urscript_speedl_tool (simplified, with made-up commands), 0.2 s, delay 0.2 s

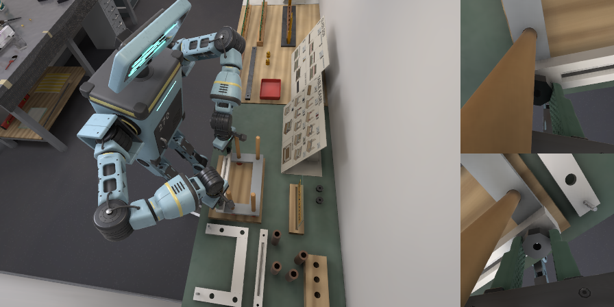R -135 942 348, 0 100 0, -54 0 -84, 29. L -103 943 596, 0 100 0, -53 0 -85, 29. Base. Camera 1084, -8 85 52, 100 9 0

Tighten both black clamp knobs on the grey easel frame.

right: speedl(in_tool([0.000, 0.002, 0.001, -0.01, 0.01, -1.80]), a=5)
right: rq_move(158)
left: speedl(in_tool([0.000, 0.000, 0.000, 0.00, 0.00, -1.80]), a=5)
left: rq_move(153)
set_base([0.000, 0.000, 0.00])
